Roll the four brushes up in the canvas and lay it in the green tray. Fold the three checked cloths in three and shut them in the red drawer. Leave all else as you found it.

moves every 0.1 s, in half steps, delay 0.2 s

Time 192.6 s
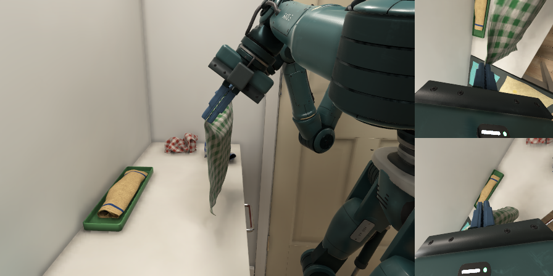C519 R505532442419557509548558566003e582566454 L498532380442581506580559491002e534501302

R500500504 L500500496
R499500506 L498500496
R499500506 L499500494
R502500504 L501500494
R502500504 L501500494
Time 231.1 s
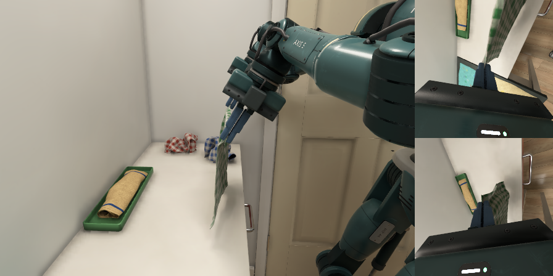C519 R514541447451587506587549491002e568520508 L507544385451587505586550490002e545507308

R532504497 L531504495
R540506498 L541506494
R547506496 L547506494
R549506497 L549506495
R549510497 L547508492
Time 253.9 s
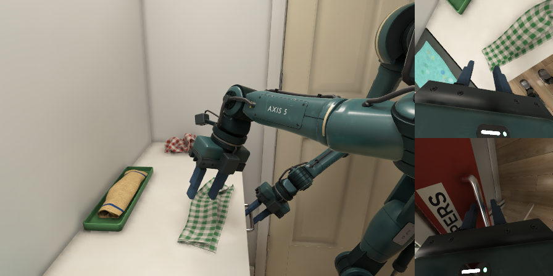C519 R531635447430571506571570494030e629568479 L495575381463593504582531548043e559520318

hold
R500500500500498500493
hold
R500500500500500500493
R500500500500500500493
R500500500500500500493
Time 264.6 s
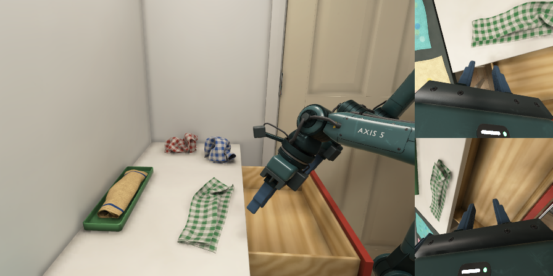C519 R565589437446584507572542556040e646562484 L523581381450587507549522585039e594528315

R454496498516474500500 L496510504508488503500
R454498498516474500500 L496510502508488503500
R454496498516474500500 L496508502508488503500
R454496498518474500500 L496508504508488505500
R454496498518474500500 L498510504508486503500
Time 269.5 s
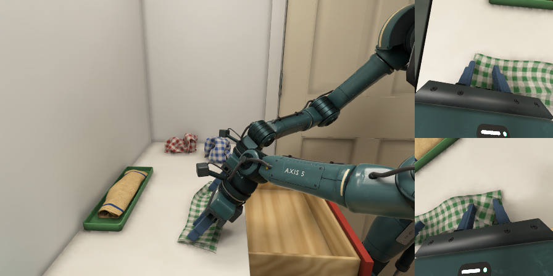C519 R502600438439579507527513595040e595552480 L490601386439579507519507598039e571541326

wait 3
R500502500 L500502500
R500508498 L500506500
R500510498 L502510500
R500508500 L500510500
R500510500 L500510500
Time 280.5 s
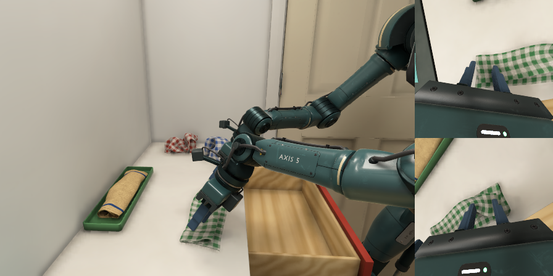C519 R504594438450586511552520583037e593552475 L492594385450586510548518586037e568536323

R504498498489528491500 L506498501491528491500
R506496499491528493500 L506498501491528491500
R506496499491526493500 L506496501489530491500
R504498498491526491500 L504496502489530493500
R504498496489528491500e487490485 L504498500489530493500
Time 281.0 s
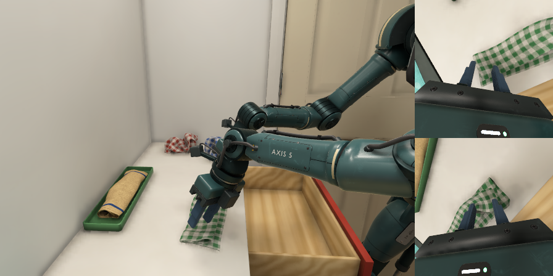C519 R505593437460591514574522564037e591552469 L493593385461591514572521567037e566532322

R506496497491528493500 L506498501489528491500
R506496497491526493500 L506494501489528491500
R504496496489526491500 L506496499489530491500
R504498496489528491500 L504496498491530491500
R506498497491528493500 L506498501489530491500e489482513
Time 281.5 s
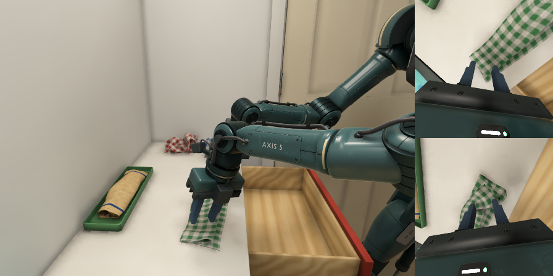C519 R507592437471595514589521540037e588550464 L495592386472595514589520541037e563528325

R506498497491526493500 L506496499489528493500
R504496496489526491500 L504494498489528493500
R504496496489528491500 L504496498489528491500
R505496494491528491500 L506496499489530491500
R505496494491526493500 L506496499489530491500
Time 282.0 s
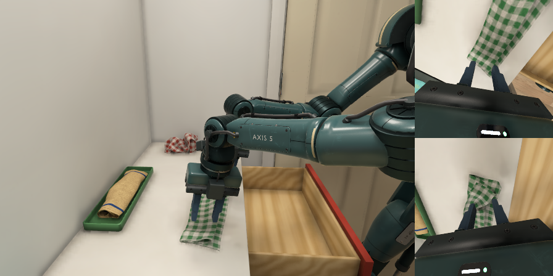C519 R508591436483598510598516513037e586548459 L496591385483598510598516512037e560524328

R506496497491526493500 L504496498491528491500
R504498496491526493500 L504496498491526491500
R503498494491524493500 L504498498491526493500
R504496496493518493500 L502498498492520495500
R502496498496512496500 L502498498494512497500
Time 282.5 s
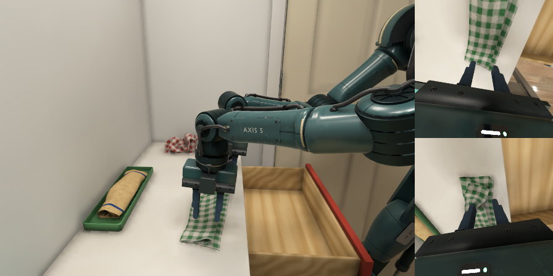C519 R509590435492600504599509486037e584546456 L498590385493600504598508484037e558522334

L502498500498506498500
hold
L500500500500500500500
R500500500498500500500
hold
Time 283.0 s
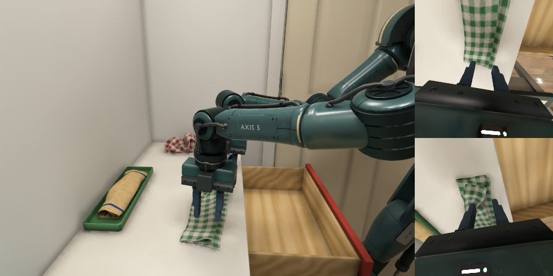C519 R510590434495600502597506478037e583545455 L498590385495600501597505475037e557521336

R500502500500500500500
hold
R500506502500502500500 L500506500498498500500
R500512504500506500500 L502512500498496500500
R497520508500508500500 L502520500500496500500
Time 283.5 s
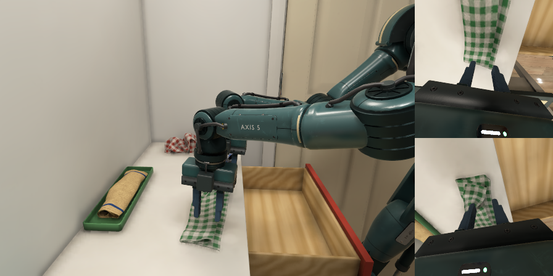C519 R510590434495600501597505478037e583545455 L498590385495600501597505476037e557521336

R497524508500508500500 L502526500500494500500
R499528508500510500500 L502530502500492500500
R499532508500510500500 L502532504502494500500
R497530508500506500500 L500530502500496500500
R497526506 L498526502
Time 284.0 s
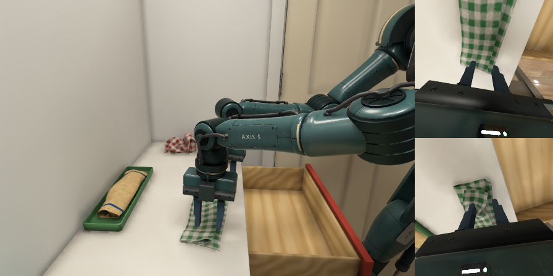C519 R509596436495600501595505470037e584546455 L499597385496600500598504481037e558524339

R498520504 L500520502
R498514502 L500516500
R500508500
R500502500
hold
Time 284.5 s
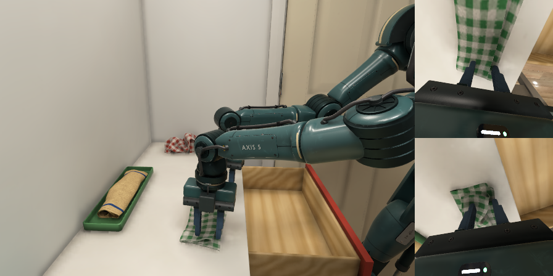C519 R509602437495600502595505468037e584546454 L498602385496600500598504482037e559527342

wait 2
L500500500
R500506500 L500506500
R500510500 L500510500
R500510500 L500510500
R500508500 L500510500
R500510500
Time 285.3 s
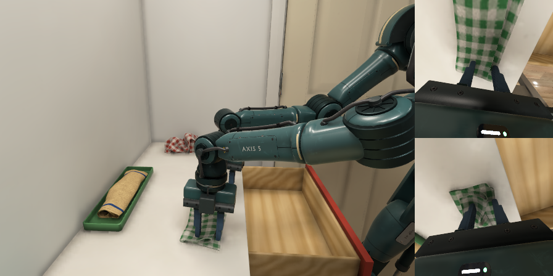C519 R509603437495600502595505468037e584546454 L498603385495600500598504482037e559527343

L500508500
hold
hold
R498510502502500502492 L498508502502500502492
R494510503501500506500 L494508501503500506500
R489510505503500508500 L490508501503500508492
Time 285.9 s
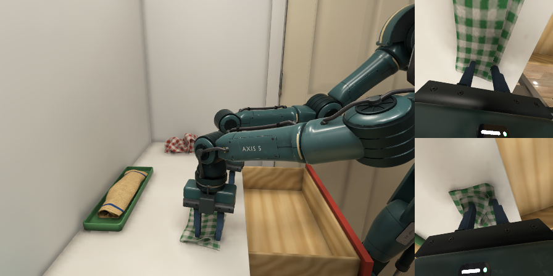C519 R509604437495600501595505469037e584545454 L498603385496600500598504482037e559527344

R489508505503500508492 L486508501501500508492
R489510505503500506500 L486510501501500508492
R487510507503500506492 L488510501503500510492
R491510505503500506500 L492508499501500508493
R496508504502502504495 L494508499500500504494
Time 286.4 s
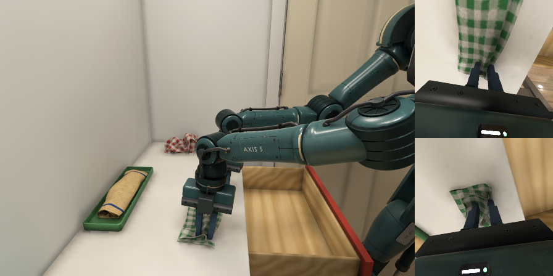C519 R506603438489599503594511469022e584546454 L496603386489599502598511482018e560527342

hold
R500508502500500500497 L500510498500500500497
L500510498
R502510502500500498497 L500508498500500498497
hold
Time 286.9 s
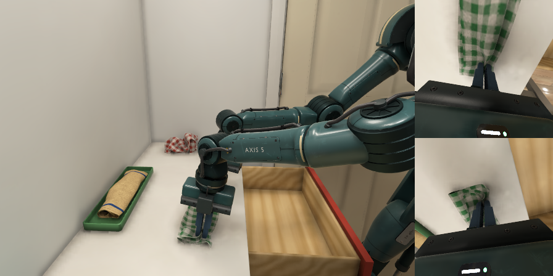C519 R505603438486599504594515469004e585547455 L495603387485599503597515482003e560528340

hold
hold
hold
R508510505500498498500 L508508499500498500500
R517508508500496498500 L520508502
R523508510500496498500 L528506505498496498500
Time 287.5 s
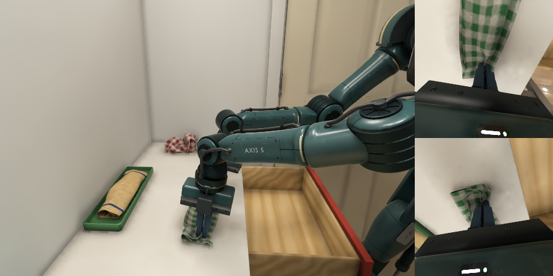C519 R505603439486599504594515469003e585547455 L495603387485599503597515482003e560528341

R525508510500496498500 L531506507498496496500
R523508510500496496500 L529506509500496496500
R523508510500494496500 L529506507
R523508510 L529506507500496498500
R525508510500496498500 L529506507
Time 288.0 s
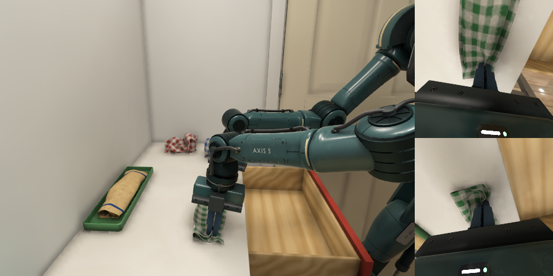C519 R509603441486599504595514472003e589551457 L501603388486599503598514485003e561529336

R525508510500494496500 L529506509498496498500
R523506510500494496500 L529506507
R523506510500496496500 L529506507500496498500
R525508510500496498500 L529506507500496498500
R525508510500494498500 L529506507500496496500
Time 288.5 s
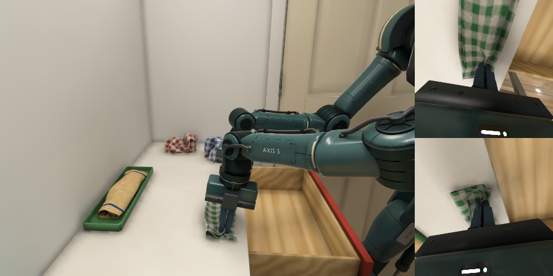C519 R515603443487599503596513477003e594555460 L509603391486599501598514488003e562530333

R523506510 L531506507
R523506510500496496500 L529506507500496498500
R523506508500494496500 L529506507
R520506506 L524506506498498498500
hold
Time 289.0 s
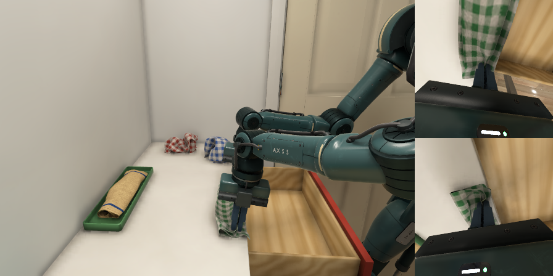C519 R521603446488599503597513481003e599559463 L516603393487599501599513491003e563532330

R504506502
hold
hold
R504504500500498498500 L504502498
R506504501500496498500 L506500499
R508504501500494500500 L508500499
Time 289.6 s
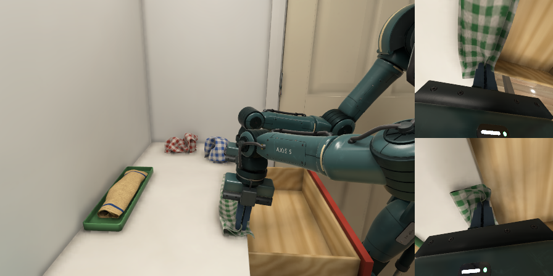C519 R523603446488599502598512482003e600560464 L518603393487599501599513492003e564532330

R510502499500494500500 L508502501502500498500
R512502497500492498500 L508502501
R512502497498492498500 L510500499
R512502499 L510500499
R510502499 L508500499
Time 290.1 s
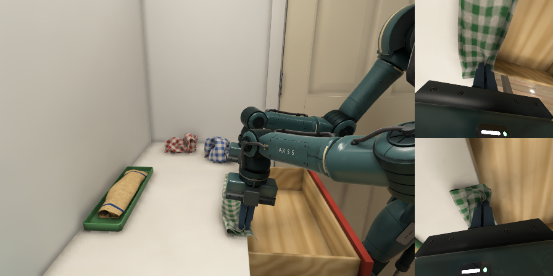C519 R525603446488599502599512488003e602560465 L520603393488599502599512492003e564532329

R506502499 L506500499
R504500500
L502502500
hold
R500502500
